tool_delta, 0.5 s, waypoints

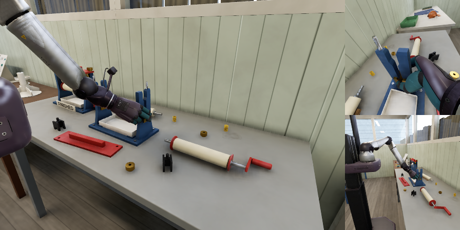R -107 299 671, 38 68 62, 85 1 -53, 24, tips 14 27 124, 24 66 125, 6 66 125, -10 43 56, -22 42 51. Base. Camera 397, 1 40 92, 100 -2 0

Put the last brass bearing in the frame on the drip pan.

R497501503500500500486t502506499i500496499m500496499r500500500l500500500 B500500500
